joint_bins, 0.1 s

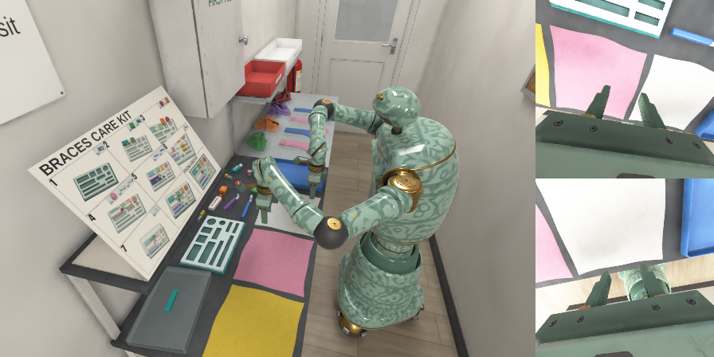R joints 119 -2 -97 98 -106 97 -111, 406 84 113, 0 0 -100, 0 -100 0, 51. L joints 103 51 -76 94 136 -128 89, 557 295 143, -1 -2 -100, 1 -100 2, 50. Torso joints 195. Base. Camera 372 1037 887, 19 -78 -60, -97 -24 0

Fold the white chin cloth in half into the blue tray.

127 127 127 127 127 127 129 117 126 121 127 125 124 131 130 117 128 128 128 128
